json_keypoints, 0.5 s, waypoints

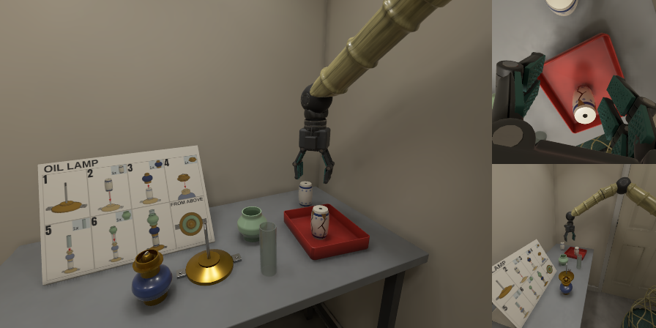R 899 -367 161, 0 1 -100, -81 -59 -1, 76. Base. Camera 352 82 422, 88 -36 -30, -39 -92 -5
{"arm": {"points": [899.0, -367.8, 281.2, 937.8, -338.7, 161.4, 860.9, -395.4, 160.9]}, "base": [0.0, 0.0, 0.000]}

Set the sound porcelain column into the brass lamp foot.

{"arm": {"points": [976.0, -403.7, 262.9, 1015.6, -374.9, 143.4, 938.6, -431.5, 142.5]}, "base": [0.2, 0.0, 0.000]}
